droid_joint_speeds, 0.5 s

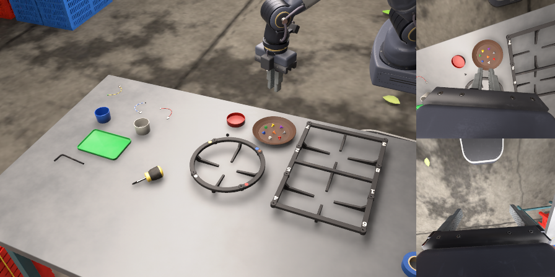R joints -43 33 -10 75 -11 84 36, 446 6 320, 0 0 -100, 0 100 0, 110. L joints 35 20 -16 82 -8 64 27, 352 574 178, 0 -1 -100, -95 30 0, 13. Torso joints 513. Camera -29 1546 910, 40 -63 -67, -87 -49 -7

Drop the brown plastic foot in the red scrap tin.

[0.00, 0.00, 0.00, 0.00, 0.00, 0.00, 0.00, 0.00, 0.12, 0.25, -0.21, -0.31, 0.26, 0.01, 0.75, 0.88, 0.000]
